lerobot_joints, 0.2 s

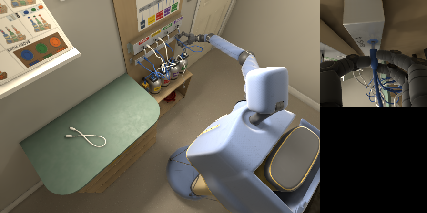R joints 52 59 -59 54 -20 64 -118, 968 -586 902, 56 83 -2, -13 6 -99, 7, tips 0 -16 158, 15 14 161, -15 13 160. Torso joints 642. Base. Camera 140 466 1950, 32 -35 -88, -67 -74 5
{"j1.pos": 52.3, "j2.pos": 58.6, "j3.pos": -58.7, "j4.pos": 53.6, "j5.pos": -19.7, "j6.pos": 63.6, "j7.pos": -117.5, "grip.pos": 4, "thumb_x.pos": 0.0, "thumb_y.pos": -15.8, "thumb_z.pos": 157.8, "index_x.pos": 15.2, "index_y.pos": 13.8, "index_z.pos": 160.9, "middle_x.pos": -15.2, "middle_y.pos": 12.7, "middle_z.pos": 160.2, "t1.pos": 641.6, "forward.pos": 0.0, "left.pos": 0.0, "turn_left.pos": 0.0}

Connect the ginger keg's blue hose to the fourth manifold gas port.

{"j1.pos": 52.1, "j2.pos": 58.4, "j3.pos": -58.3, "j4.pos": 53.5, "j5.pos": -19.6, "j6.pos": 62.8, "j7.pos": -117.3, "grip.pos": 0, "thumb_x.pos": 0.0, "thumb_y.pos": -3.8, "thumb_z.pos": 151.7, "index_x.pos": 15.2, "index_y.pos": 1.8, "index_z.pos": 153.9, "middle_x.pos": -15.2, "middle_y.pos": 1.7, "middle_z.pos": 154.2, "t1.pos": 641.6, "forward.pos": -0.1, "left.pos": 0.0, "turn_left.pos": 0.0}
